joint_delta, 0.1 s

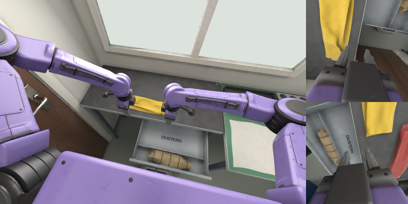R joints 83 23 79 105 -72 -94 23, 411 -10 870, 1 0 -100, 100 -1 1, 48. L joints 127 37 27 120 -66 -51 -15, 420 214 869, 1 0 -100, -100 1 -1, 48. Torso joints 776. Base. Head 12 58. Camera 118 14 1477, 52 11 -85, 21 -98 0

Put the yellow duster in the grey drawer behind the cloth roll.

R499413516375528496460497 L489553499419559448386497 B500500500
